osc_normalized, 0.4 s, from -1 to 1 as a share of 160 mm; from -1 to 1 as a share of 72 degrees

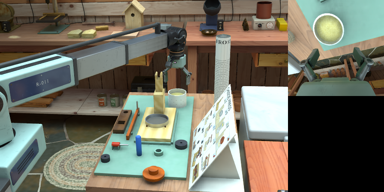R 830 -483 798, 0 0 -100, 26 97 0, 96. Base. Camera -827 -622 1487, 90 16 -41, 16 -99 -5

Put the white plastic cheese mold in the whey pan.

[-0.264, -0.026, 0.025, 0.000, 0.000, 0.000, -0.99, 0.000, 0.000, 0.000]
